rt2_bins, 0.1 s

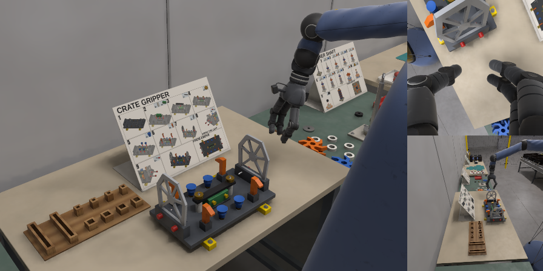R 731 -542 193, 3 30 -95, 87 -47 -12, 50, tips 0 -37 177, 15 35 178, -15 35 178. Base. Camera -64 493 919, 65 -57 -50, -65 -76 1

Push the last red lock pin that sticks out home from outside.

1 128 128 128 128 128 128 171 128 128 128 128 128 128 128 128 128 128 128 128
